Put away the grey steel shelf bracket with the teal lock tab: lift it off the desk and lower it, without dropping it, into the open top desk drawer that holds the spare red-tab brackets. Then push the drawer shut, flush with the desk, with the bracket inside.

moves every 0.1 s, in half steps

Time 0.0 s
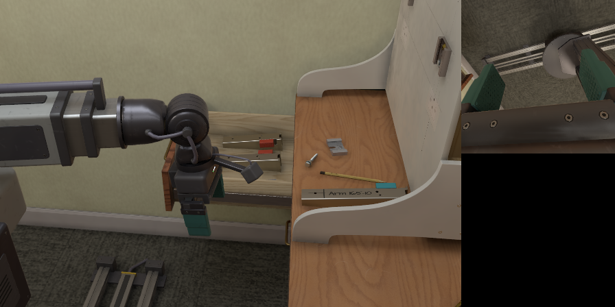C535 R491660425513599496479499402094e460611426

hold
R504500505501500498500
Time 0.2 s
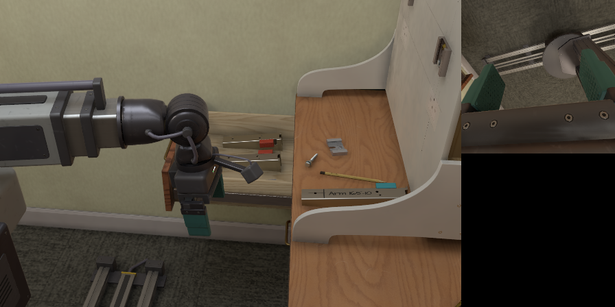C535 R491660425513599496479499402094e460611426

R514498512501500494500
R527496521502498488500
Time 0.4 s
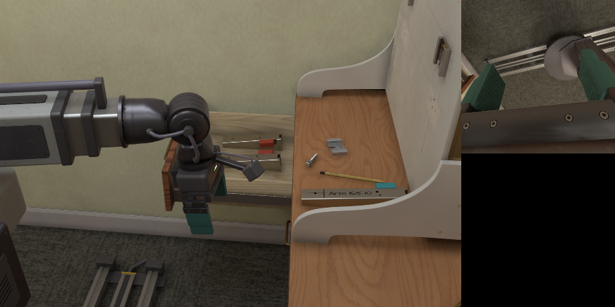C535 R493659427516599496479500402094e460611426

R540494531504498480500
R558490545504498475500
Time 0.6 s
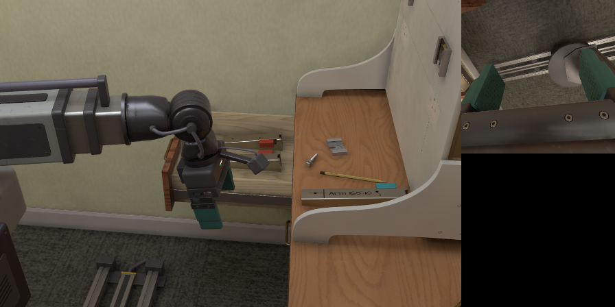C535 R498659430523597498480503402094e461611428

R571486558504498471500
R583484570505496469500
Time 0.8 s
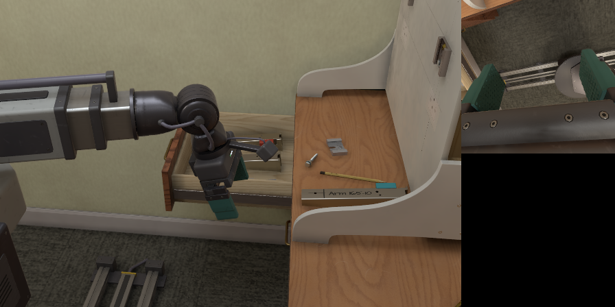C535 R503658435530595499480505402094e464611432

R588482572504496471500
R590484573504496475500
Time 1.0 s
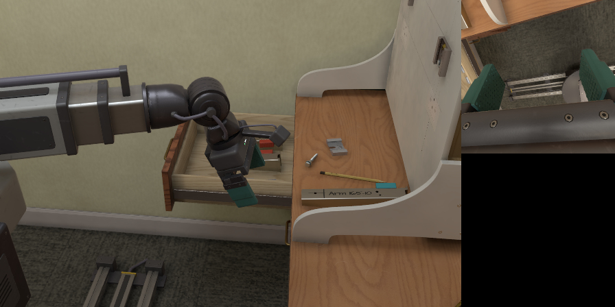C535 R514656444541591501483509402094e468611437

R590486573501496480500
R589490575500498487500
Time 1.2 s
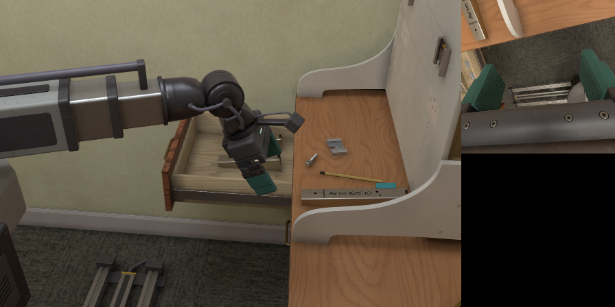C535 R523654451547588501485510402094e474611443

R587494574499498493500
R586496573497498496500
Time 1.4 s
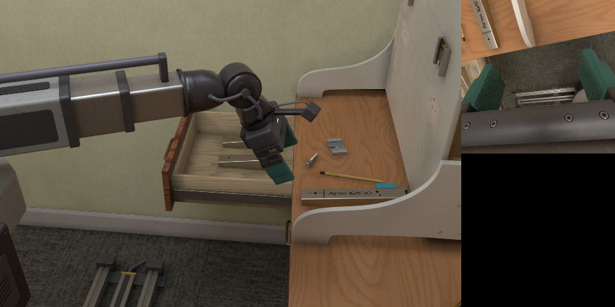C535 R529654456548588501485510402094e482611449

R586498573497498496500
R586498573496498498500
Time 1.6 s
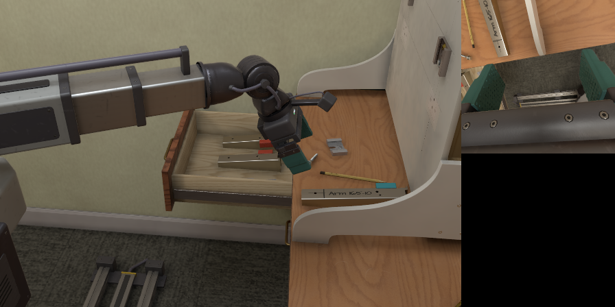C535 R540654466549587500486508401094e490611456

R586498573496498498500
R586498573496498498500
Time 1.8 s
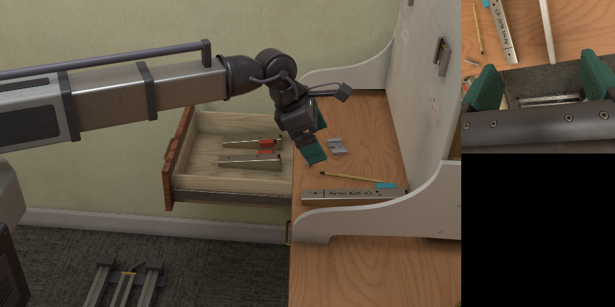C535 R548654473549587499486507401094e499611463

R586498573496498498500
R586498573495498497500
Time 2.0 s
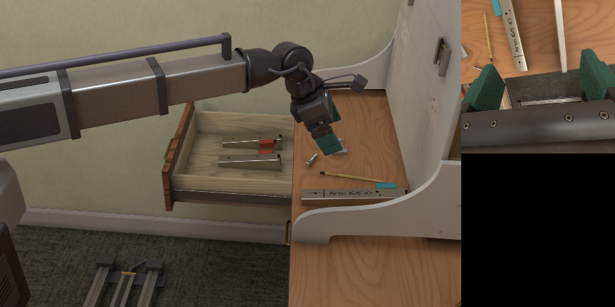C535 R557654480550587498487505401094e507611470

R584498572495498497500
R583498570495498497500
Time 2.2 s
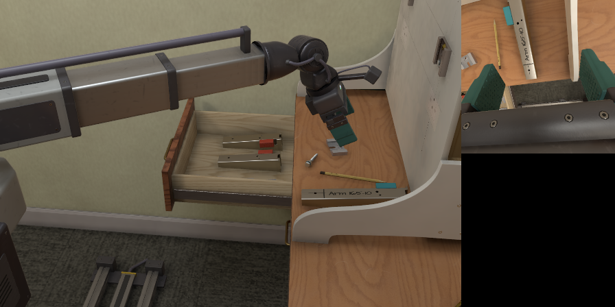C535 R565654487550586497488503401094e516611478

R579498568496500498500
R571498558496500498500
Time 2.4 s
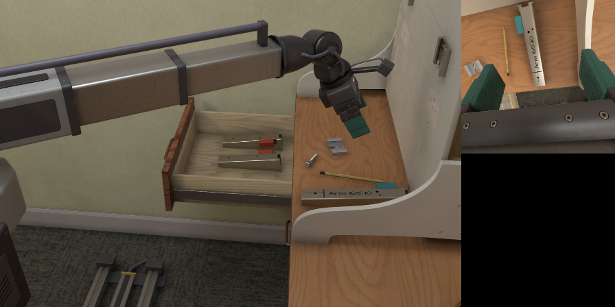C535 R573653494551586496488502401094e524611485

R559498550
R542500536498498499500
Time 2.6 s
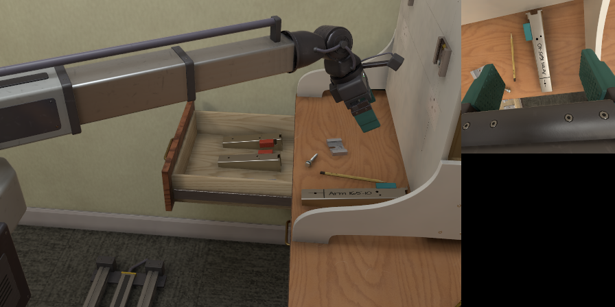C535 R579653499551586495488501401094e530611490

R530500525
R517500514498500499500
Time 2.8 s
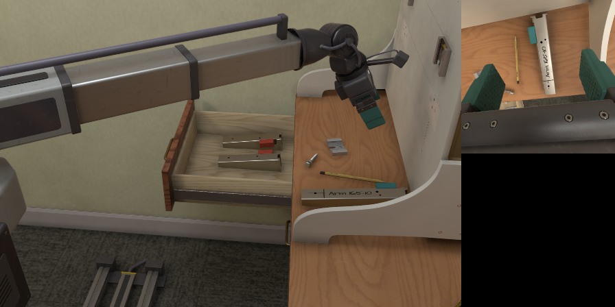C535 R582653501551586495488501401094e534611493

hold
hold
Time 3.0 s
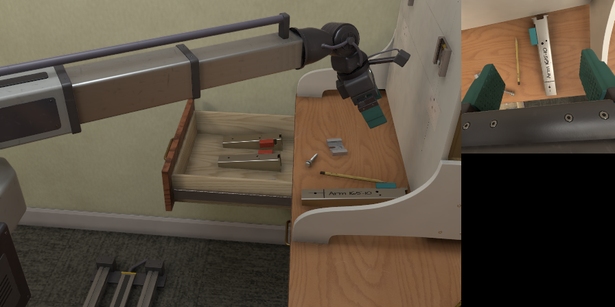C535 R582653501551586494488500401094e534611494

hold
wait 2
R500506500e500506500
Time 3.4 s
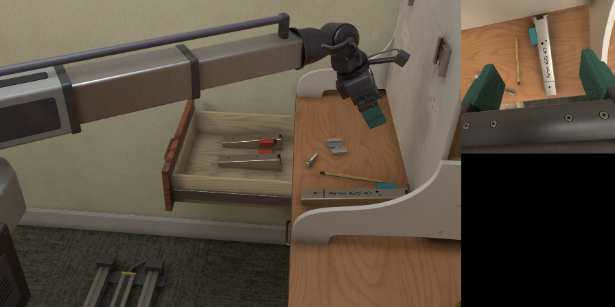C535 R582653501551586494488500401094e534611494

R500518500e500518500
R500530500e500530500
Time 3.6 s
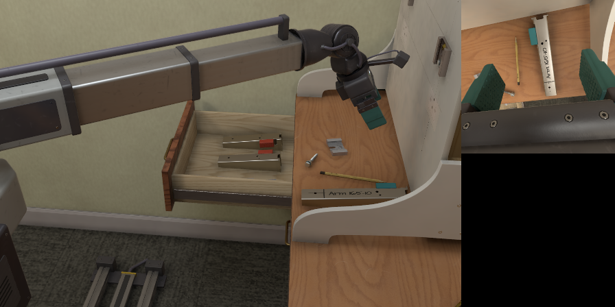C535 R582655501551586494488500401094e534613494

R500542500e502540501
R500552500e502546501
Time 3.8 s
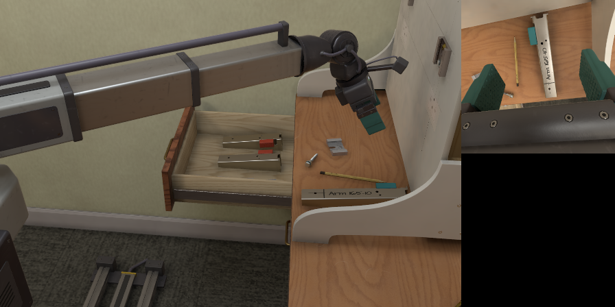C535 R582658501551586494488500401094e534617494

R500560500e506548501
R500564500e507548499
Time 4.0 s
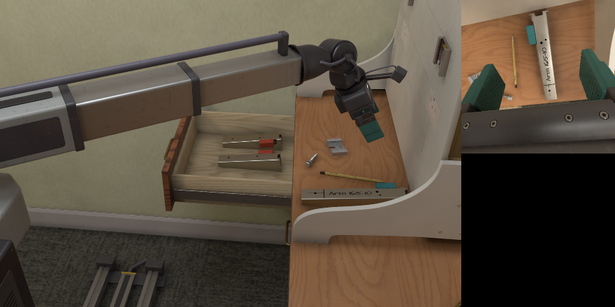C535 R582662501551586494488500401094e535622494

R500558500e504548500
R500560500e502548501
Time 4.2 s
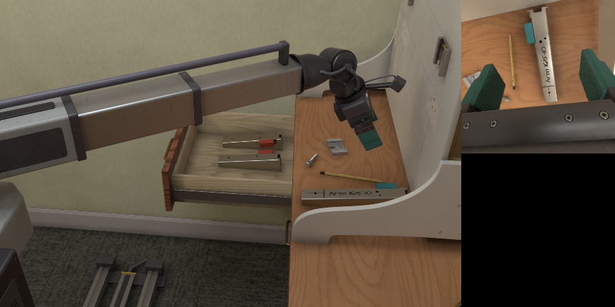C535 R582669501550587494488500401094e535627494

R500558500e502548501
R500558500e502548501
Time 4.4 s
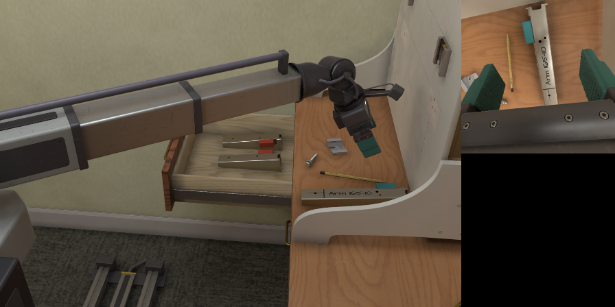C535 R582674501550587494488500401094e535632494

R500560500e502548501
R500558500e502548501
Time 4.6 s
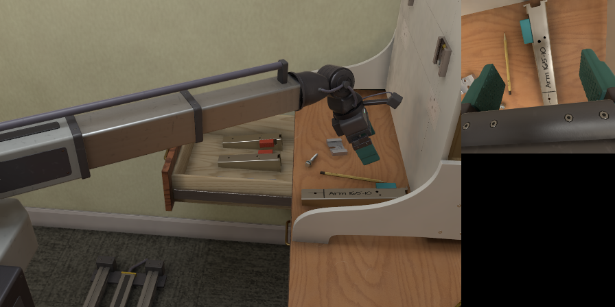C535 R582679501550587494488500401094e535637494

R500560500e502548501
R500558500e500548500
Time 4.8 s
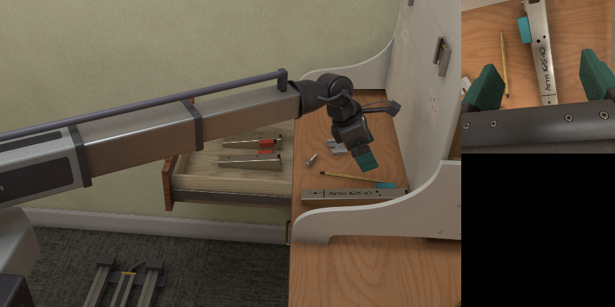C535 R582684501550587494488500401094e535642494

R500556500e500548500
R500558500e500548500
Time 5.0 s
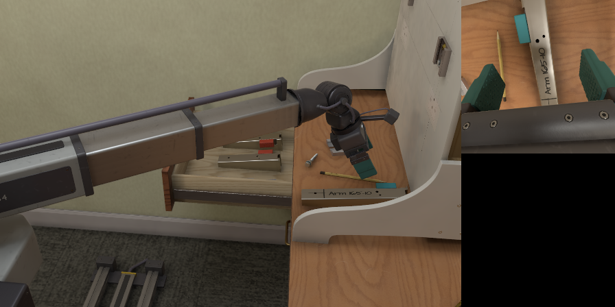C535 R582689501550587494488500401094e535647494

R500558500e502548501
R500558500e502548501
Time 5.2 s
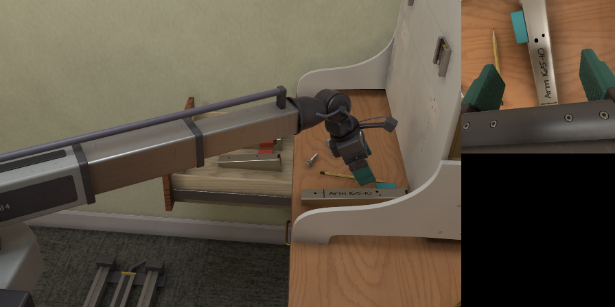C535 R582694501550587494488500401094e535652494

R500554500e499548502
R500544500e495546502
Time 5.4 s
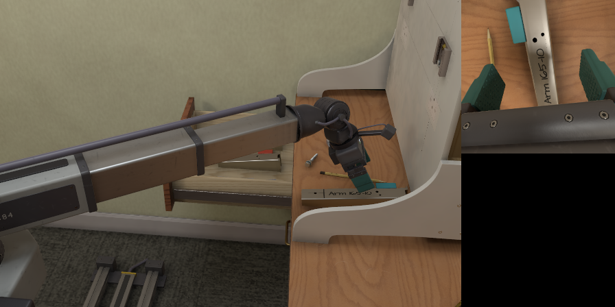C535 R582699501550586494488500401094e535657494

R500530500e496532500
R500514500
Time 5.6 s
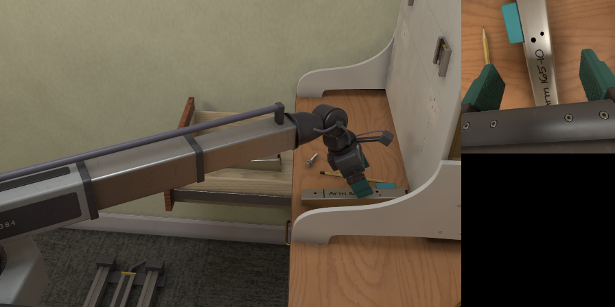C535 R582702501551586494488500401094e534661494

hold
hold
hold
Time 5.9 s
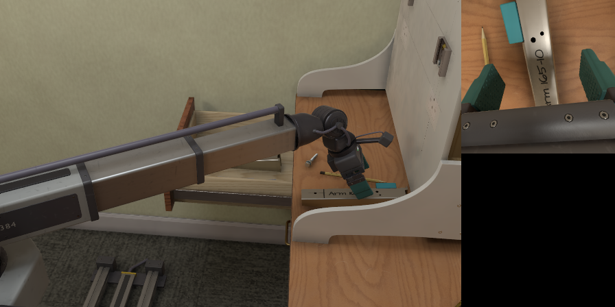C535 R582703501551586494488500401094e534661494

R500508500e500508500
R500524500e500524500
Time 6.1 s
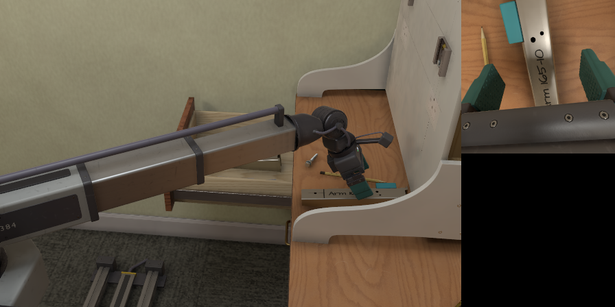C535 R582703501551586494488500401094e534661494

R500542500e502540501
R500552500e503548499
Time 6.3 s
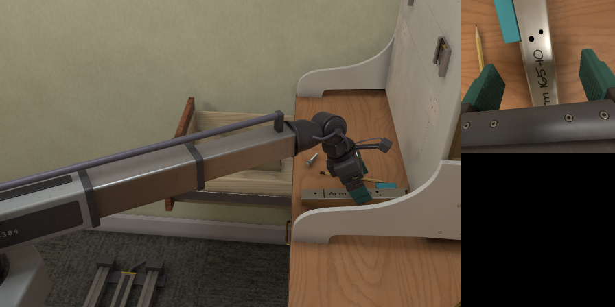C535 R582708501551586494488500401094e534665494

R500552500e502550501
R500544500e500544500
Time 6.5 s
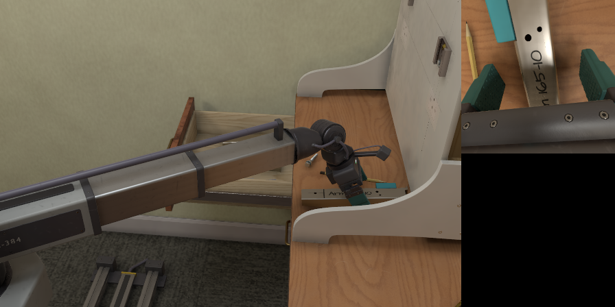C535 R582713501551586494488500401094e534670494

R500528500e500528500
hold
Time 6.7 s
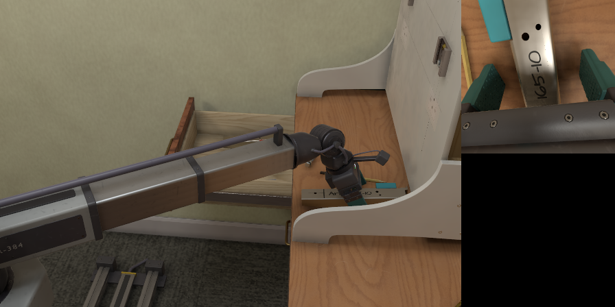C535 R582716501551586494488500401094e534674494

hold
R500498500500500500460
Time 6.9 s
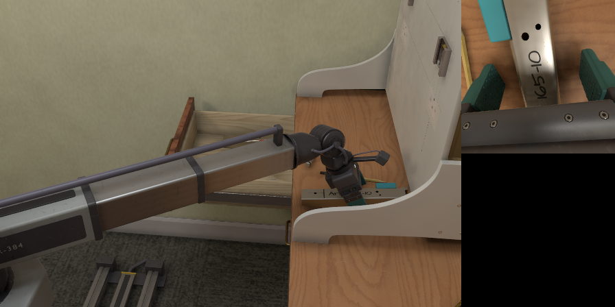C535 R582716501551586494488500401094e534674494

R500498500500500500460
R500500500500500500460
hold
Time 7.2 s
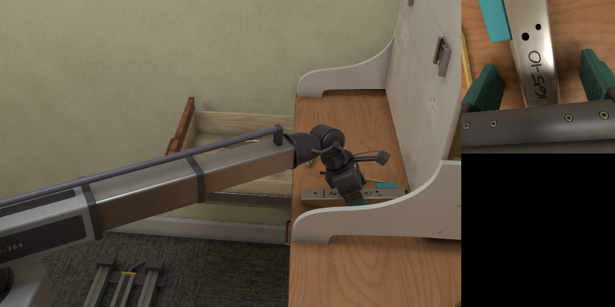C535 R582716501551586494488500401093e534674494

hold
R500500500500500500460
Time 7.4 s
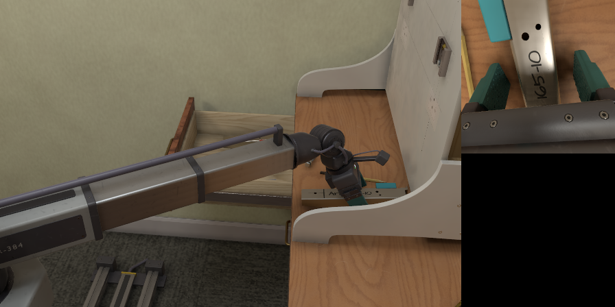C535 R582716501551586494488500401080e534674494

R500500500500500500460
R500500500500500500460
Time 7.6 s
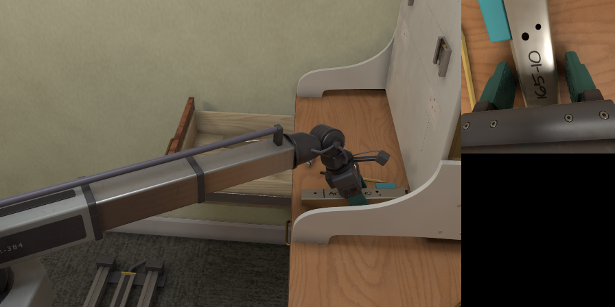C535 R582716501551586494488500401057e534674494

R500500500500500500460
R500500500500500500460
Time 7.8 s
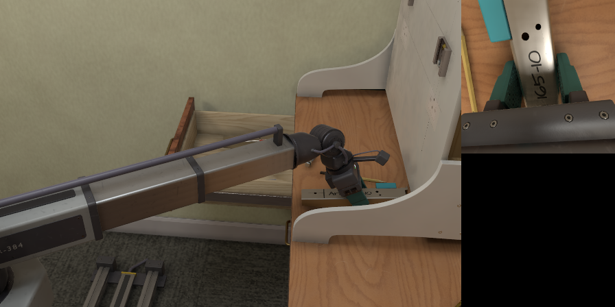C535 R582716501551586494488500401042e534674494

R500500500500500500460
R500500500500500500490
R500500500500500500490
R500500500500500500490
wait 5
R500498500
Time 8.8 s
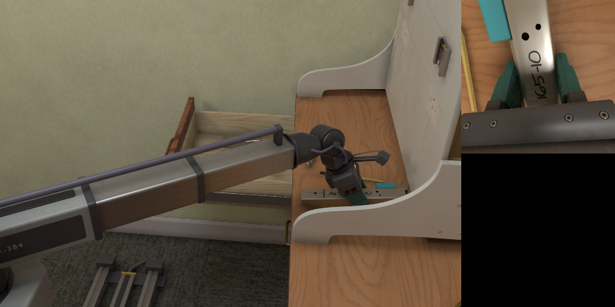C535 R582716501551586494488500401042e534674494

R500488500e500488500
R500470500e500470500
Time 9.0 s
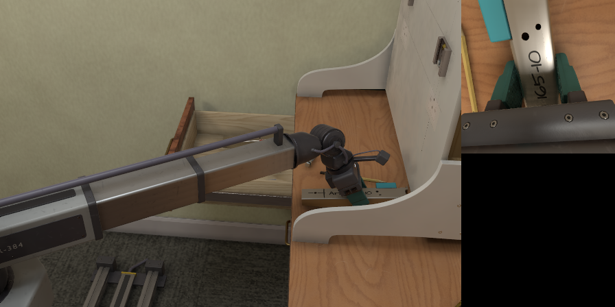C535 R582715501551586494488500401042e534673494

R498454499e498458499
R498444499e496452500
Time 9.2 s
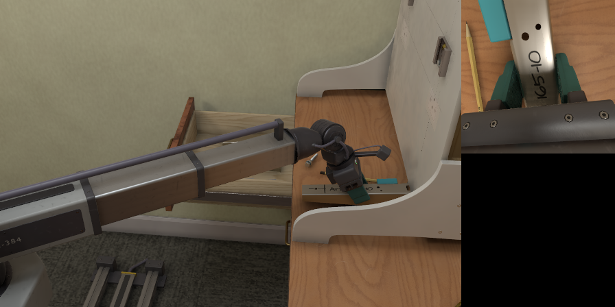C535 R582711501551586494488500401042e534669494

R498446499e497452501
R499458502e499460502
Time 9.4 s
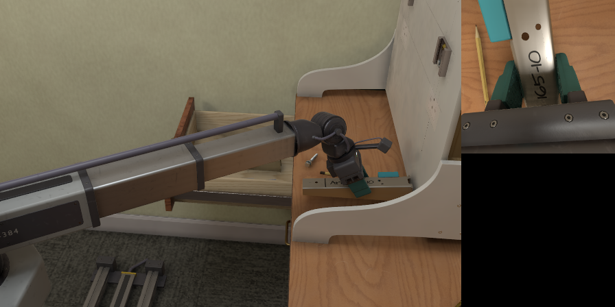C535 R582706501551586494488500401042e534664494

R500478500
R500494500
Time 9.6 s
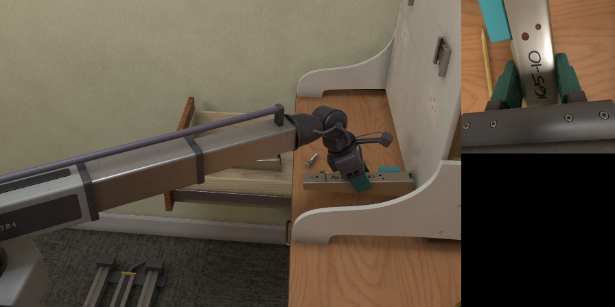C535 R582703501551586494488500401042e534661494

hold
hold
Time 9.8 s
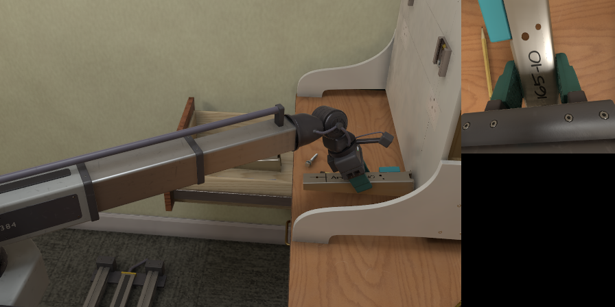C535 R582703501551586494488500401042e534661494

hold
R487498507
R474498518
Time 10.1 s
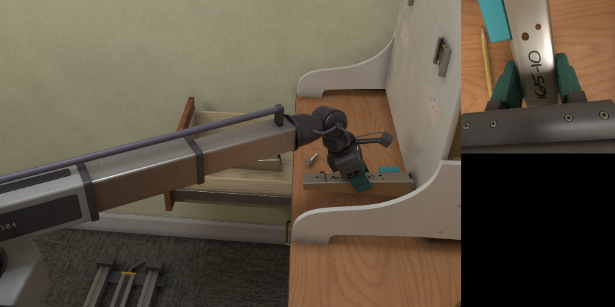C535 R581703502551586494488500401042e534661494

R458496532
R445498543
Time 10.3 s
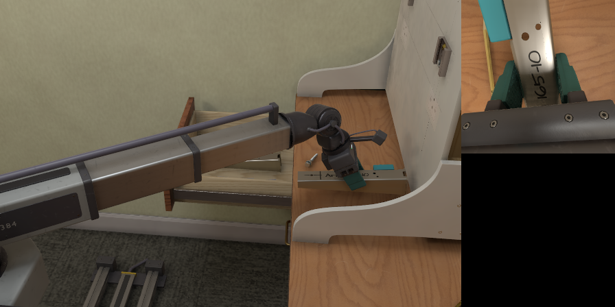C535 R578703504551586494488500401042e530661496

R428498554
R416500564
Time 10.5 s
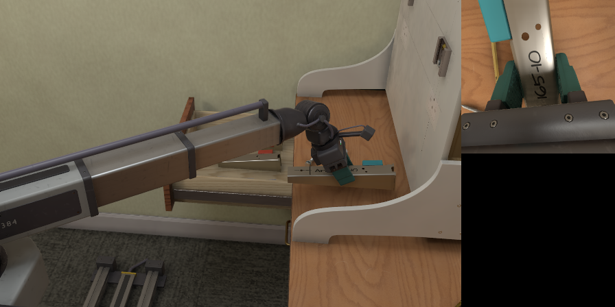C535 R571703510551586494488500401042e524661501

R409498572
R410500574
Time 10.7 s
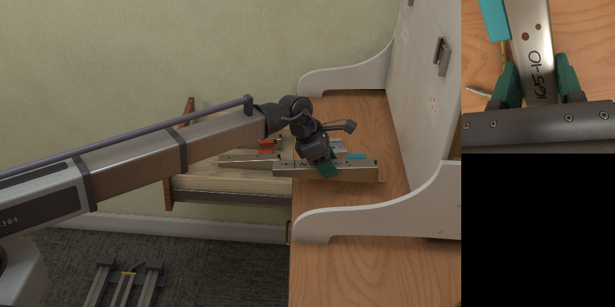C535 R562703517551586494488500401042e516661506

R411500577
R411500577
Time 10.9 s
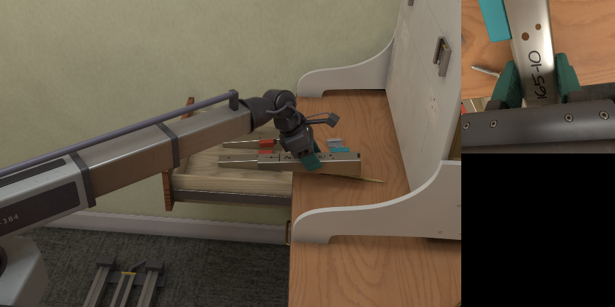C535 R553703524551586494488500401042e508661513

R413500578
R412500580
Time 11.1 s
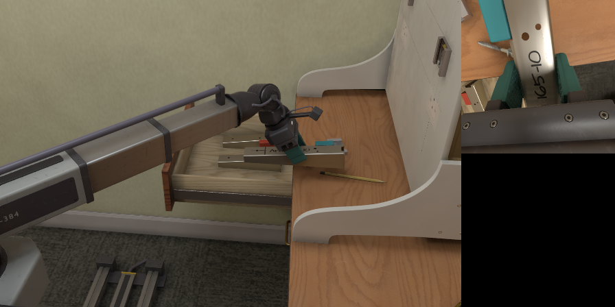C535 R544703532551586494488500401042e500661519

R415500582
R414500583
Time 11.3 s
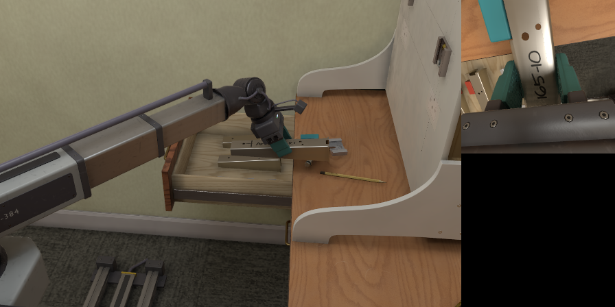C535 R536703540551586494488500401042e492661526

R419500583
R421500584
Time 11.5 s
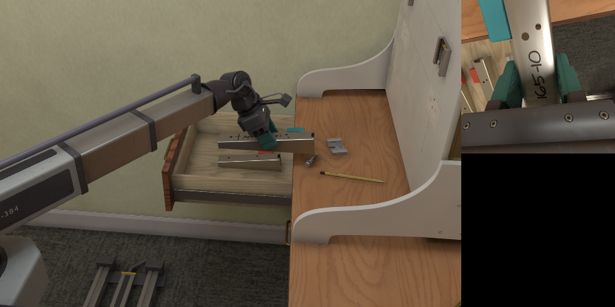C535 R527703548551586494488500401042e485661533

R425500585
R429500582
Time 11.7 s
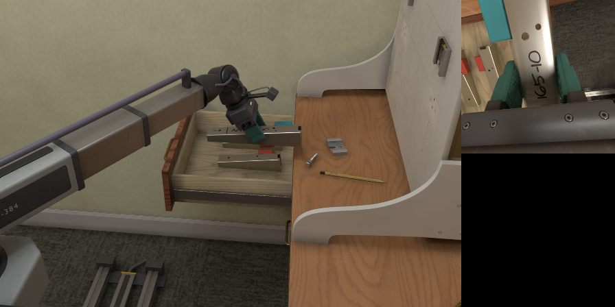C535 R520703557551586494488500401042e478661541

R441500573
R453500559
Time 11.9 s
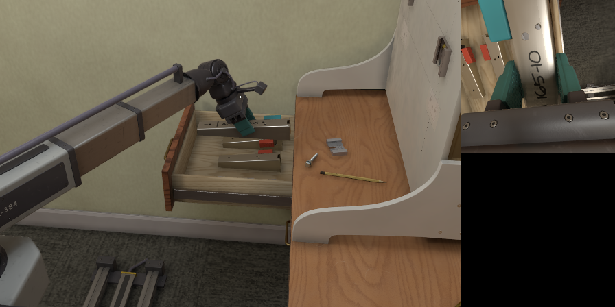C535 R513703565551586494488500401042e473661548

R466500543
R478498529
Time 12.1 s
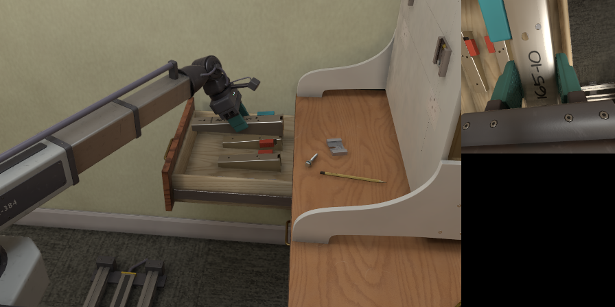C535 R510703569551586494488500401042e470661552

R490498515
hold
